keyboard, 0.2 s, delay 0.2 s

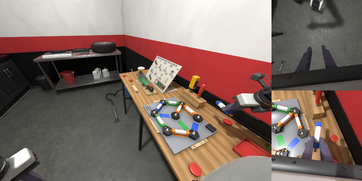R 504 364 352, 9 86 51, 99 -5 -10, 20. L -338 449 59, 0 100 0, -55 0 -83, 35. Base. Head -26 34. Camera 544, 0 56 83, 100 0 0

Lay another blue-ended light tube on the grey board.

R> a9 f4 e1 x11
